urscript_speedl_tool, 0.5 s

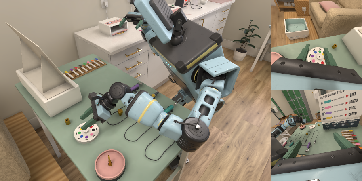R -44 386 1106, -45 29 -85, -88 5 48, 110. L -217 574 490, -76 60 -24, -30 0 95, 48. Base. Camera 685, 0 63 77, 100 0 0

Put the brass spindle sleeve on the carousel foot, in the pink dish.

speedl(in_tool([0.000, 0.000, 0.000, 0.00, 0.00, 0.00]), a=5) # right
rq_move(0) # right
speedl(in_tool([0.013, 0.172, 0.110, -0.14, 0.02, 0.08]), a=5) # left
rq_move(143) # left
set_base([0.000, 0.000, 0.000])
